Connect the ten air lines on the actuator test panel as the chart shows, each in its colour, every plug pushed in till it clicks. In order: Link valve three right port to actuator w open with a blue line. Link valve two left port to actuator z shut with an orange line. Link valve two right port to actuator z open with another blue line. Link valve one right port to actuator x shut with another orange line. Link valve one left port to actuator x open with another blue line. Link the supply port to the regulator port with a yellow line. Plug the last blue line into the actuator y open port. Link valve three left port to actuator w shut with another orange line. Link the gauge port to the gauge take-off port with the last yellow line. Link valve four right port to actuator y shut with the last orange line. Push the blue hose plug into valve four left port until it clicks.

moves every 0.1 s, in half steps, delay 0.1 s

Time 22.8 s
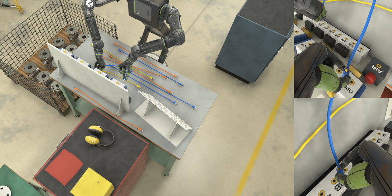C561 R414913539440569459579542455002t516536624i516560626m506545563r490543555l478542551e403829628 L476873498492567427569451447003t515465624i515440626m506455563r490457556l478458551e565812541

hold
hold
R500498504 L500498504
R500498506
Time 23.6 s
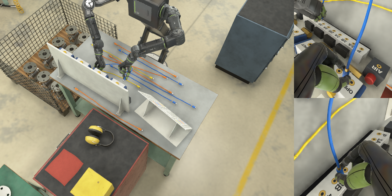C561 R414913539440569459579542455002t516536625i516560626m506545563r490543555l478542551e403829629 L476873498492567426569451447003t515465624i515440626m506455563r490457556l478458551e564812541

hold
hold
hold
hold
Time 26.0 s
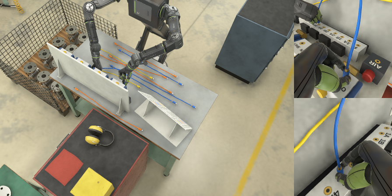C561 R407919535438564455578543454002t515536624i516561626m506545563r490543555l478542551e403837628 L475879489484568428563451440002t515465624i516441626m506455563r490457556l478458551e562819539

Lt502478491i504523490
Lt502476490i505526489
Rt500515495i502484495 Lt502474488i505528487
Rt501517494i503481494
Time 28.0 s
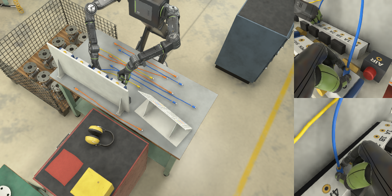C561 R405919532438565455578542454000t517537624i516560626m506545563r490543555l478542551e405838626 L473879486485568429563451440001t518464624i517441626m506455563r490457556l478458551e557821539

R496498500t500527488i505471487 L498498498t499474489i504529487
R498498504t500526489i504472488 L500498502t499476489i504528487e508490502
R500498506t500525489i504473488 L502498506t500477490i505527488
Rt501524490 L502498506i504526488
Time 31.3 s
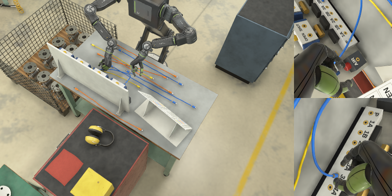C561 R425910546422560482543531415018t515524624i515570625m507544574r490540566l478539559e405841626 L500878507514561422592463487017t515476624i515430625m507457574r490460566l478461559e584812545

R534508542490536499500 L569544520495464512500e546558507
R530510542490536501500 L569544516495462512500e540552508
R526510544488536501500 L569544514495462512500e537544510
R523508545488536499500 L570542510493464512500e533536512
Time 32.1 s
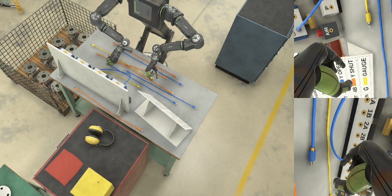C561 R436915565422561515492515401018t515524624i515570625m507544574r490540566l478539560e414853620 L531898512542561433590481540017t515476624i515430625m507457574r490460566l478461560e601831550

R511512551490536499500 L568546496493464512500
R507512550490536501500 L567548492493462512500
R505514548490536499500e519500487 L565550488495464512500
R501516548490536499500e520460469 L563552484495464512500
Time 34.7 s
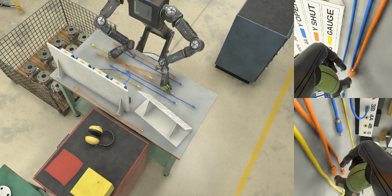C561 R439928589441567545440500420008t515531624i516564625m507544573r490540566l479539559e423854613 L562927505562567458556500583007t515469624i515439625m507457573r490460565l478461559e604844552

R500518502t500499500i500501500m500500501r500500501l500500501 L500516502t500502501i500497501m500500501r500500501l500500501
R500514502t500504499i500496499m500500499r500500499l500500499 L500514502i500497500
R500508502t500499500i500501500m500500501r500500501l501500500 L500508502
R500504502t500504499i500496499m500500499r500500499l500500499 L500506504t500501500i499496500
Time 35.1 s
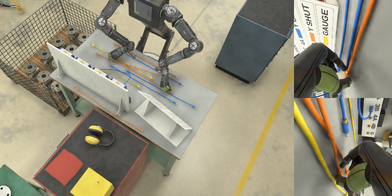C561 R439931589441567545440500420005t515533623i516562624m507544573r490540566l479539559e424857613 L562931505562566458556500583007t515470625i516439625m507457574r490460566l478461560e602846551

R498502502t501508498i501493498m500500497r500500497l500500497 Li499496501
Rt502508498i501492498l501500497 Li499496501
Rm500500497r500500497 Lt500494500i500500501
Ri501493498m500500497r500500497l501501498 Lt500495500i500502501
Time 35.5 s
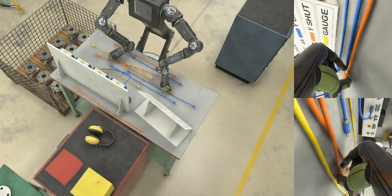C561 R439932589441567545440500420002t514535623i516560624m507544571r490540563l479539556e424857613 L562931505562566458556501583008t515470624i515439625m507457574r490460566l478461560e602846551

Rt501507498i501493498m500500497l500500498 Lt500495500
Rm500500497r500500497l500500498 Lt500499500
Rm500500497r500500497l500500498 Lt501494499i501503499r500500499l501500499
Lt501489497i501508497m500500497r500500497l501500497
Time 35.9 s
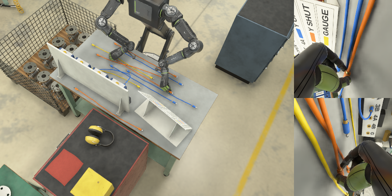C561 R439932589441567545440500420002t514535623i516560624m507544567r490540560l479540554e424857613 L562931505562566458556501583003t515467625i516440625m507457574r490460566l478461560e602846551

Rt502508498m500500497r500501498l500501498 Lt501486496i502511496
Lm500500497r500500497l501500497
Lm500500497r500500497l501500497
Ri501492498m500501498r499501499l500501499 Lm500500497
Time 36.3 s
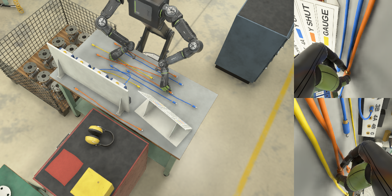C561 R439932589441567545440500420002t515535623i516560624m507544564r491541557l479541552e424857613 L562931505562566458556501583001t515464624i516441625m507456571r490460563l479461556e602846551

Lm500500497r500500497l500500498
Ll500500498
Rr500501499 Lt501494498i501506498m499500500r500499500l501500500
Lt501504499i500497500m499501503r500500502l500500502
Lt500511500i499491500m500500506r499499505l500499504
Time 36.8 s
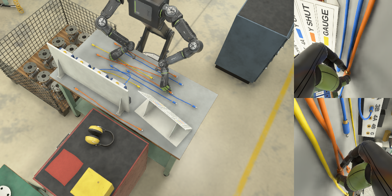C561 R439932589441567545440500420003t515535623i516560624m507545562r490542556l478541551e424857613 L562931505562566458556501583001t515465624i516440625m506456568r490460560l479461554e602846551

Lt500511500i499490501m500500505l500500504
L500504504i499489501m500500502r500499503l500500504
L500502502502502500500i499489501m500500501r500500502l500500502
Lt500501500i499489501l500500501
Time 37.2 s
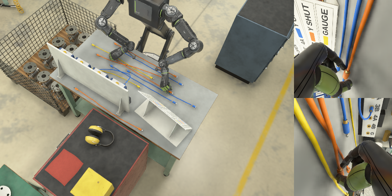C561 R439932589441567545440500420003t515535623i516560624m507545562r490542556l478541551e424857613 L562931505562566458556501583015t515476624i515436624m506457574r490459565l479461559e602846551

L500502502i500490501r500501501
L500496502
L500486502i500494501
L498474502
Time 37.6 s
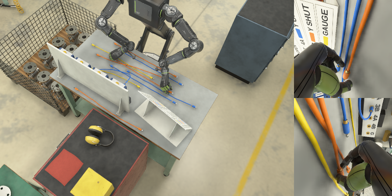C561 R439932589441567545440500420003t515535623i516560624m507545562r490542556l478541551e424857613 L562930505561567458556500583020t515476624i515426625m507456574r490460566l478461560e602846551

L498466502i500502501
L500470502i500505500
L500476502i500506500
L500486502
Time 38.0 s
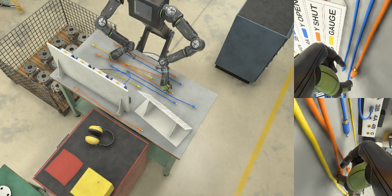C561 R439932589441567545440500420003t515535623i516560624m507545562r490542556l478541551e424857613 L562925505561567458556500583019t515476624i515428626m507457574r490460566l478461560e605843553

hold
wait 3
L500500502t500496500i500506500
L500502502
L502508502500498500500t500496500
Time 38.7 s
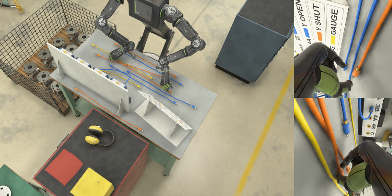C561 R439932589441567545440500420003t515535623i516560624m507545562r490542556l478541551e424857613 L562924505561567458556500583017t515476624i515431626m507457574r490460566l478461560e605843553

L502510502t500499500i500504499
L500512500t501495499i501507498m500500499r500500499l500500499
L500516500t500498500i500500499m499500500r500499500l501500500
L500518502i500498500r500499500
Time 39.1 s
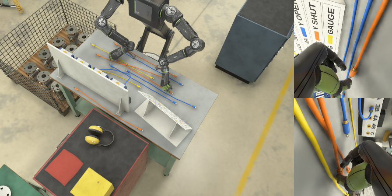C561 R439932589441567545440500420003t515535623i516560624m507545562r490542556l478541551e424857613 L562927505562567459556500583009t515472624i515439625m507457574r490460566l478461559e604844553

L500516504m500500501r500500501l500500501
L500512502
L500508502
L500504502
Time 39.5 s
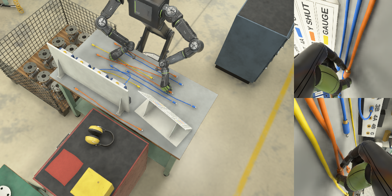C561 R439932589441567545440500420003t515535623i516560624m507545562r490542556l478541551e424857613 L562931505562567459556500583009t515470624i516437625m506456575r490460566l478461560e603846552

hold
hold
Lt500495500i500503501
hold
Lt500495500i500504500
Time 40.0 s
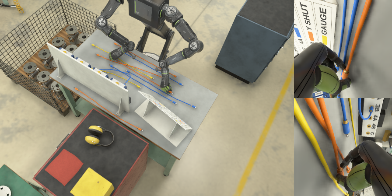C561 R439932589441567545440500420003t515535623i516560624m507545562r490542556l478541551e424857613 L562931505562567458556500583008t515470624i515437625m506456575r490460567l478461560e602846552

L500498502t500495500i501507500
Lt501497499i501505499m500500499r500500499l501500499
Lt501493498i501509497m500500498r500500498l501500498
Lt501489496i502513495m500500497r500500497l501500497
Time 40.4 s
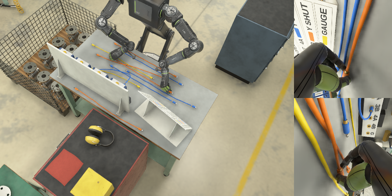C561 R439932589441567545440500420003t515535623i516560624m507545562r490542556l478541551e424857613 L562931505562567458556500583003t515466625i515440627m506456575r490460566l478461560e602846552

Lt501490497i502510496m500500497r500500497
Lt501492497i502508497m500500497r500500497l501500497
Lt501491497i502510497m500500497r500500497
Lt501492497i501509497m500500497r500500497l500500498
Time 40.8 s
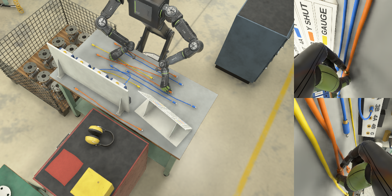C561 R439932589441567545440500420003t515535623i516560624m507545562r490542556l478541551e424857613 L562931505562567458556500583002t515466624i516440625m506456571r490460563l479461557e602846552

Lt501491498i501510497m500500497r500500497l500500498
Lt501490497i502511496m500500497l500500498
Rt502511497i502490497r500501500 Lt501489497i502512496m500500497r500499497l500499498
R498496504t502516495i502485495 L496492502t502483494i503518493m500500497
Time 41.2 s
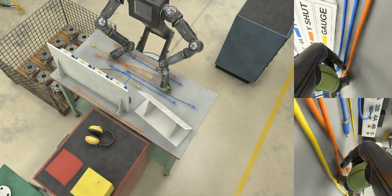C561 R439932589441567545440500420003t515535623i516560624m507545562r490542556l478541551e424857613 L562931505562567458556500583002t515466624i516441625m507456567r490460560l479461554e602846552

R498488504500498498500t502517494i503484494 L492482502t502481493i503519493m500500497l500499499
R496474504502494500500t502514495i503486495 L484462499500504498500t502483494i503516494r500499499l500499499
R494462504504488500500t501508498i501492498e488464497 L474442501500510496500t502489497i502510497m500499498l500499499
R488454501508480498500t501506499i500493498 L460424502500518494500t501492497i501509497r499499499l500499499
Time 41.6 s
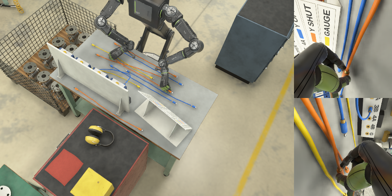C561 R439929589440567544441501419002t515536623i516560625m507545562r490543556l478541551e423855613 L561928505562567458557499582002t515465624i516441625m507456564r490459557l478459552e603845552

R482448497512476499500 L450414503502526492500r499499499
R478448495512474501500i501493498 L440410505505532490500
R476450495512472501500t501508498i501492498 L434412506505534490500t501491498r500499499
R472452492512470499500 L429416510505534490500
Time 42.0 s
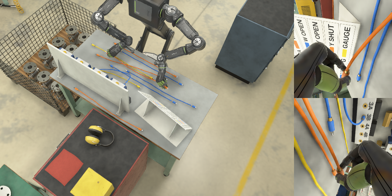C561 R435919588433564538456507411003t515535624i516560625m507545562r490543556l478541551e418844614 L550911504557564449570494571003t515466624i516441625m507455563r490458556l478458551e606839553

R468452492512472499500 L425420514505534490500e487472487
R466454492512472499500 L421424518505536490500
R466456492512472499500e470438532 L419430519503536490500i501508497
R464458492512472501500e476440533 L417436521503534490500
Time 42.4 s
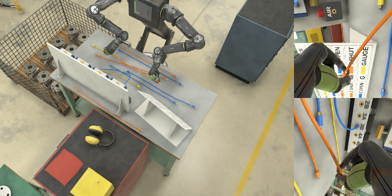C561 R428909586426561529476516404003t515535624i516560625m507545562r490543556l478541551e411832619 L534894506547563437585486550003t515466624i516441625m507455563r490457556l478458551e604834551

R463458490512472501500e470446542 L413438521505534490500
R463460490512472499500e463462554 L411444523505534490500
R460460492512472499500t501508497i502490497e460474562 L406448525505534490500t502490497i502510497
R458462494512472499500t501510497i502488496e464476564 L404456529505534490500t502488496i502512496
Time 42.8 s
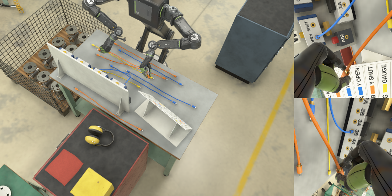C561 R421900582421559518497525403003t515535624i516560625m507545562r490543556l478541551e404821628 L515881509534561429594479526003t515466624i516441625m507455563r490457556l478458551e594827546

R458462492512472499500t501513496i502486495e466478566 L402460529505536490500t502486495i502514495e431464478
R458464492512472499500t501515495i502485494e468488566 L404468529505536490500t502484495i503516495e427464484
R456464492512472499500t501517494i503483494e472486565 L402472529505534490500t502483494i503518494e423470488
R454466491512470499500t502518493i503482493 L400482530505534490500t502481493i503520492e420476489
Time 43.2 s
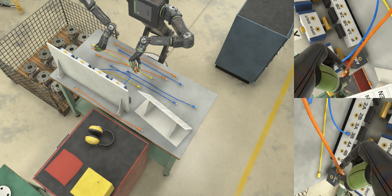C561 R412893580419558506517534407002t515535624i516560625m507545562r490543556l478541551e397817642 L493873515519562424596471500002t515465624i516441625m507455563r490457556l478458551e580819542

R454466491512470501500e483488559 L400488530505534490500
R454466491512472501500e483498557 L400498530505536490500
R454466491512472499500e489494549 L400508528504536492500
R454468491514470499500e494490542 L402520527504534492500
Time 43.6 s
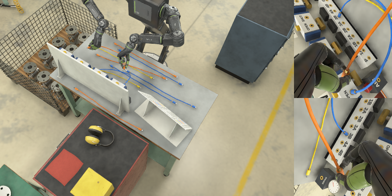C561 R402886577419558494536542416001t515536624i516560625m507545562r490543556l478541551e392814655 L471871520505564423590463475002t515465624i516441625m507455563r490457556l478458551e562815540

R455470489512470501500e494496536 L408530525502532492500
R453472487512472499500e492506532 L413546521502530492500
R453474489512472499500 L421560516502524494500
R453474487514470501500 L433574510502516498500
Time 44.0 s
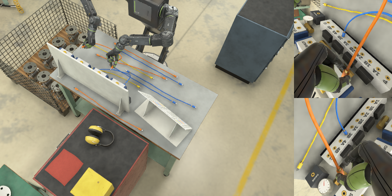C561 R392880574422560483553548430001t515536624i516560625m507545562r490543556l478541551e391813664 L449878525491566425579459454002t515465624i516441625m507455563r490457556l478458551e544818541

R451476485514470501500 L446584505502508500500
R453478483512472501500t501516495i503483494 L462594498
R455482481512472501500t502518494i504481493 L476594493
R459486480510474501500t501512496i502487495 L491584489e473550511
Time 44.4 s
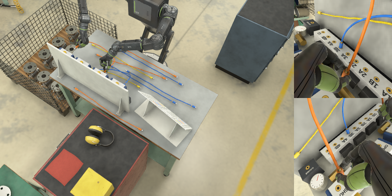C561 R381875570427562472566554448002t515536624i516560625m507545562r490543556l478541551e391812666 L436896526487567427574458448002t515465624i516441625m507455563r490457556l478458551e530830543

R465490482508480500500t500507498i500492497r500501499 L499570488
R479494489506488500500t501507498 L503544490
R490496493 L506524496t501484494i503516494
R498496496 L506506500t501490497i502510497
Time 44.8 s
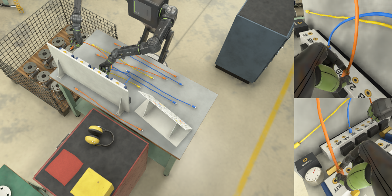C561 R373874565432565466573556461002t514535624i516560625m507545562r490544556l478541551e391814662 L434911524487567427574458448002t515465624i516441625m507455563r490457556l478458551e526839545

L504500500t500492497i501509497
hold
L504498500500502500500
R502498502500498500500
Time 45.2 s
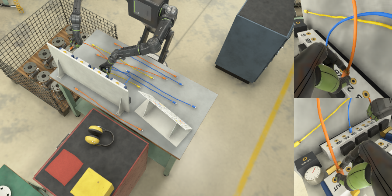C561 R372873565432564465573557462003t515535624i516560625m507545562r490544556l478541551e391814662 L434913524487567427574458448003t515466624i516441626m507455563r490457556l478458551e526839545

hold
hold
hold
hold
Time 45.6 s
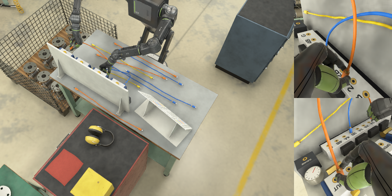C561 R372874565432565465573557462003t515535624i516560625m507545562r490544556l478541551e391814662 L434913524486567427574458447003t515466624i516441626m507455563r490457556l478458551e527839545

R506496500 L504498500
R506496498 L506498500
L506498500
hold
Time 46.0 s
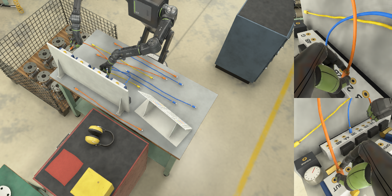C561 R372873565432565465573557462003t515535624i516560625m507545562r490544556l478541551e391814662 L434913523486567427574458447003t515466624i516441626m507455563r490457556l478458551e527839545

hold
Rt499508497
hold
hold
hold
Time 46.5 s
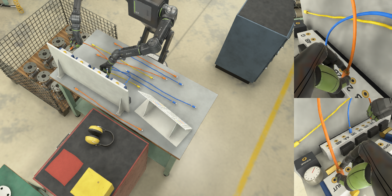C561 R372873565432565465573557462002t514535624i516560625m507545562r490544556l478541551e391814662 L435913523486567427574458447003t515466624i516441626m507455563r490457556l478458551e527839545

hold
hold
hold
hold
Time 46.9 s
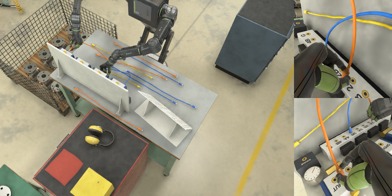C561 R372873565432565465573557462002t514535624i516560625m507545562r490544556l478541551e391814662 L435913523486567427574458447003t515466624i516441626m507455563r490457556l478458551e527839545

hold
hold
hold
hold
R498504502502504500500t501509498i502490497 L506506496502498500500t501489497i502511496
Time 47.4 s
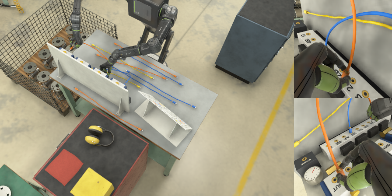C561 R372873565432565465573557462002t514535624i516560625m507545562r490544556l478541551e391814662 L435913523486567427574458447003t515466624i516441626m507455563r490457556l478458551e527839545

R490512501502506500500t501510497i502489496 L509516490502498498500t501488497i502512496
R484520499502508498500t501511497 L509524486504498496500
R482522499502508498500 L509526486504498496500
R486516497502506500500 L505520484504498498500
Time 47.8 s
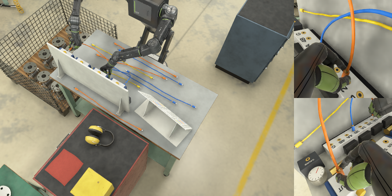C561 R369877565431566469572556460002t514535624i516560625m507545562r490544556l478541551e391816660 L436917521488569429574458447003t515465624i516441626m507455563r490457556l478458551e527841545

R490508493502504500500 L503512486
R495500490 L499502490
R497496490 L496498492
R496496492 L494496492
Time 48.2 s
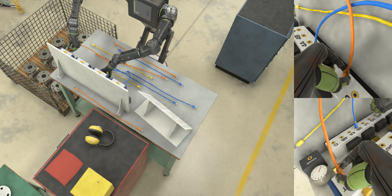C561 R367879563431566472571557458002t514535624i516560625m507545562r490544556l478541551e391817657 L435920518489570430574458447003t515465624i516441626m507455563r490457556l478458551e526844546

R496498494 L496496492
L500498496
hold
hold
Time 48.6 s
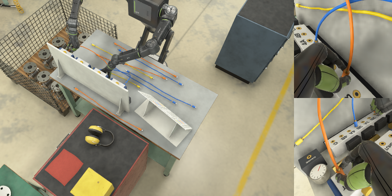C561 R366879562431566472571557458002t515535624i516560625m507545562r490544556l478541551e392818655 L434920517489570430574458447003t515465624i516441626m507455563r490457556l478458551e524845546

R502498496t501512496i502488496 L502498498498502502500t501487496i502513495
R500498494t501516494i502484494e505496486 L500500494496502502500i503514495
R497496488t501519493i503481493 L497500488t501483494i503517493
R491496483t501522491i504478491 L491498483498500502500t501480492i503520492
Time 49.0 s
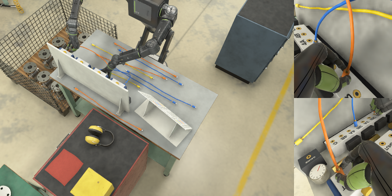C561 R366879561431566472571557458002t515536624i516559625m507545562r490544556l478541551e392817655 L434920516488569429574458447002t516465624i516441625m507455563r490457556l478458551e524845546

R489498481t502524490i505476489 L489496479t501477491i503523490
R487498479t501527488i505473487 L489496477t501475490i505525489
R489498481t501528487i505472486 L491498479t500472488i505528487
Lt499471487i502530485
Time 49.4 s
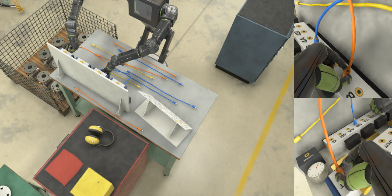C561 R364879559431567472571557459001t517536624i516559625m507545562r490544556l478541551e393818651 L432919514488569429574458447002t518464624i518441625m507455563r490457556l478458551e522847548

Li505529486
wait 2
R496500494 L498498492
R500500500t499525489i503474488 L502498496t500473488i505527487
R502500502t499524490i503476489 L504498500t500475489i505526488
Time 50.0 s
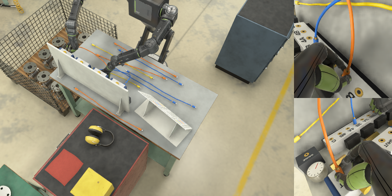C561 R364879559431567472571557459001t517536624i518559625m507545562r490544556l478541551e393818650 L433920514488569429574458447001t517465624i516442625m507455563r490457556l478458551e522847548

R506500506t499523491i503477490 L508498504t500476490i505525489e504492494
Rt499522491 Lt500477490i505524489e502488498
Ri504478491 Lt500480492i504521491
Ri504479491 Lt499488496i502514495r500499499
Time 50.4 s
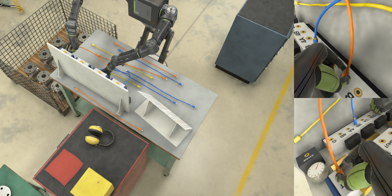C561 R365879559431566471571557458001t515536624i516559625m507545562r490544556l478541551e392818652 L433920514488569428574458447002t515465624i516441625m507455563r490457556l478458551e523845547

Rt500519492i504481492 Lt499491497i502511497
Rt500521492i502479491
hold
hold
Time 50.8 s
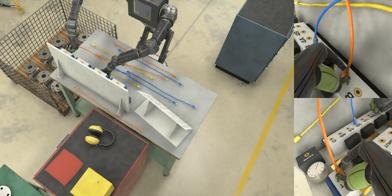C561 R364879559431566471571557458001t515536624i518559625m507545562r490544556l478541551e392817653 L433920514488569428574458447003t515465624i516440626m507455563r490457555l478458551e523845547

Rt501518494i503482493 L504496504
Rt501511496i502489496
Rt500509497i501491497 Lt500489497i502512496
Lt501487496i502515495
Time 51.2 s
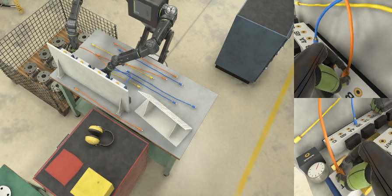C561 R365879559431566472571557458002t514535624i516559625m507545562r490544556l478541551e392817653 L433920514488568428574458447003t514465624i516440626m507455563r490457555l478458551e523845547

Lt501485495i502517494
L504498502t502481493i504520492
R502496498 L502498500t502479492i504522491
Rt500505499i501495499 L500498500t501489497i501511496
R500496496t500499500i500499500 L500498500t499500500i498501500
